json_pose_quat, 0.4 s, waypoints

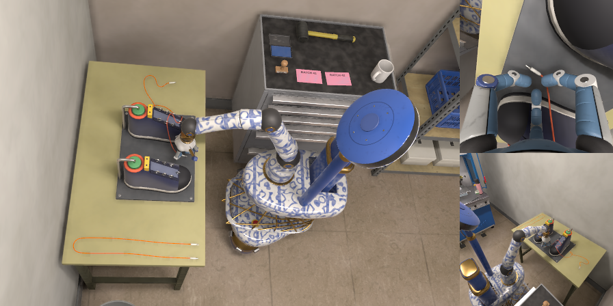R 541 -2 42, 5 -3 -100, 100 0 5, 19, tips 0 -17 132, 16 9 133, -15 9 133. Base. Camera 627 930 1962, -14 -44 -89, -99 -2 17
{"arm": {"position": [0.541, -0.002, 0.042], "rotation": [0.028, 0.708, 0.706, 0.010], "gripper": 0.019, "thumb": [0.000, -0.017, 0.132], "index": [0.016, 0.009, 0.133], "middle": [-0.015, 0.009, 0.133]}, "base": [0.000, 0.000, 0.000]}

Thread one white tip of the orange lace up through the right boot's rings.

{"arm": {"position": [0.543, -0.003, 0.042], "rotation": [0.036, 0.830, 0.556, 0.023], "middle": [-0.016, 0.009, 0.133]}}
